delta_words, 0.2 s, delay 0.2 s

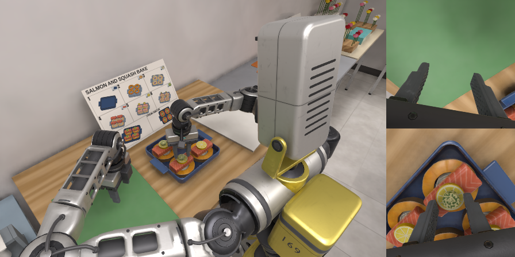R -26 669 619, 0 100 0, -97 0 -25, 38. L -211 633 429, 0 100 0, 18 0 98, 62. Base. Camera 755, 2 65 76, 100 -3 0

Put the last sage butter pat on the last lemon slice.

R right 14 up 24 away 69 L right 0 B500500500
